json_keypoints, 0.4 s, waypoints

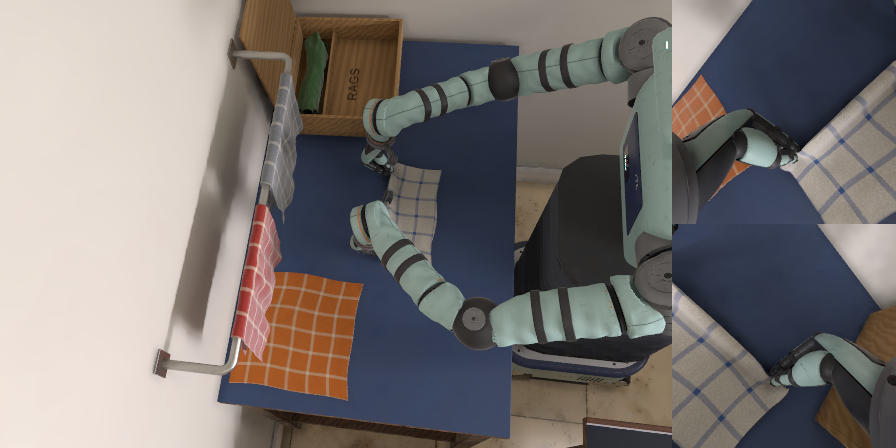R 564 -122 31, -52 3 -86, 86 1 -52, 0, tips 12 35 106, 19 42 105, 3 40 107. L 565 81 32, -52 -4 -86, -86 0 52, 0, tips 12 -34 105, 21 -40 105, 4 -43 106. Base. Camera 478 561 1364, 13 -37 -92, -99 -13 -9
{"right": {"points": [626.3, -125.9, 133.3, 555.8, -122.4, 35.8, 572.9, -122.2, 25.5], "thumb": [12.4, 34.9, 105.8], "index": [19.2, 42.2, 105.5], "middle": [2.9, 40.4, 106.7]}, "left": {"points": [626.4, 85.6, 134.3, 556.0, 81.0, 36.7, 573.1, 81.1, 26.4], "thumb": [11.9, -34.1, 105.2], "index": [21.5, -40.1, 104.9], "middle": [4.1, -43.1, 106.0]}, "base": [0.0, 0.0, 0.000]}

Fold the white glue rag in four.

{"right": {"points": [640.8, -125.8, 123.8, 569.0, -122.3, 27.2, 585.9, -122.0, 16.7], "thumb": [14.2, 54.4, 98.8], "index": [16.7, 31.3, 100.6], "middle": [3.9, 33.3, 102.8]}, "left": {"points": [641.9, 86.4, 125.3, 570.2, 81.7, 28.7, 587.2, 81.8, 18.1], "thumb": [14.6, -51.0, 98.7], "index": [16.9, -31.0, 100.7], "middle": [4.2, -36.4, 102.7]}, "base": [-0.1, 0.2, 0.000]}
